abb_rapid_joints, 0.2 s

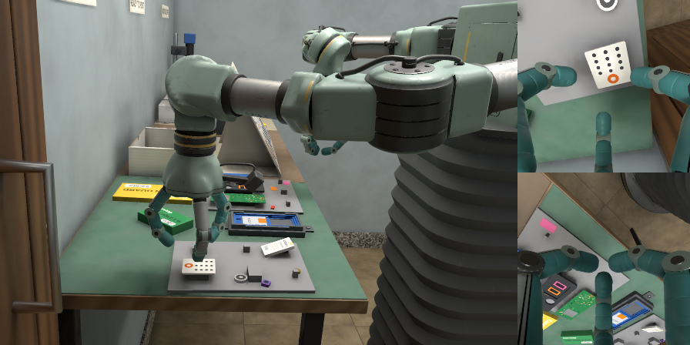R joints 84 47 -88 135 -131 111 129, 357 -186 967, 0 0 -100, -23 97 0, 12, tips 0 -14 133, 12 7 133, -12 7 133. L joints 78 24 -80 60 -136 108 107, 626 199 913, -1 0 -100, -27 96 0, 59, tips 0 37 139, 33 -19 139, -32 -19 139. Torso joints 408. Base. Camera 599 846 1235, -10 -95 -29, -99 8 7
T_ROB_R: MoveAbsJ [83.8,46.7,-88.4,134.5,-131.0,110.7,128.7], vmax, fine, tool0;
T_ROB_R: g_MoveTo 12.4;
T_ROB_R: Set_thumb [0.0,-14.4,132.6];
T_ROB_R: Set_index [12.3,7.0,132.7];
T_ROB_R: Set_middle [-12.2,6.8,132.7];
T_ROB_L: MoveAbsJ [77.9,24.0,-80.2,60.4,-136.2,107.6,106.7], vmax, fine, tool0;
T_ROB_L: g_MoveTo 59.0;
T_ROB_L: Set_thumb [0.0,37.4,139.2];
T_ROB_L: Set_index [32.5,-19.0,138.9];
T_ROB_L: Set_middle [-32.3,-19.0,138.8];
Set_torso [408.0];
Set_base [0.0,0.0,0.0];

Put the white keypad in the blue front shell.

T_ROB_R: g_MoveTo 12.8;
T_ROB_R: Set_thumb [0.0,-14.6,132.8];
T_ROB_R: Set_index [12.6,7.1,132.9];
T_ROB_R: Set_middle [-12.4,7.1,132.9];
T_ROB_L: MoveAbsJ [77.4,23.9,-78.7,58.8,-137.8,108.3,115.8], vmax, fine, tool0;
T_ROB_L: g_MoveTo 58.8;
T_ROB_L: Set_thumb [0.0,37.3,139.2];
T_ROB_L: Set_index [32.7,-18.9,138.7];
T_ROB_L: Set_middle [-32.1,-18.3,138.6];
Set_base [0.0,-0.1,0.0];
